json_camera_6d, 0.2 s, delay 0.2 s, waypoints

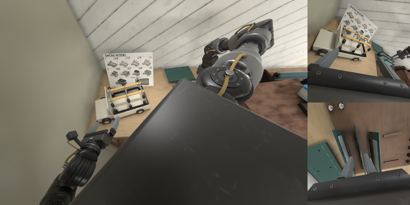R 375 -181 875, 0 54 84, 8 84 -54, 30. L -222 94 502, 7 -58 81, 93 -26 -26, 110. Base. Head -52 57. Camera 792, 0 -54 -84
{"right": {"position": [0.375, -0.181, 0.875], "rotation": [0.997, -0.069, 0.042, 0.081, 0.840, -0.537], "gripper": 0.030}, "left": {"position": [-0.222, 0.094, 0.502], "rotation": [-0.365, -0.773, -0.519, 0.929, -0.263, -0.262], "gripper": 0.110}, "base": [0.000, 0.000, 0.000], "head": [-0.908, 1.002]}

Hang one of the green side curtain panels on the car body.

{"right": {"position": [0.378, -0.182, 0.878], "rotation": [0.997, -0.070, 0.040, 0.080, 0.842, -0.533], "gripper": 0.030}, "left": {"position": [-0.223, 0.095, 0.504], "rotation": [-0.367, -0.772, -0.519, 0.928, -0.263, -0.264], "gripper": 0.110}, "base": [0.001, 0.000, 0.000], "head": [-0.906, 1.002]}
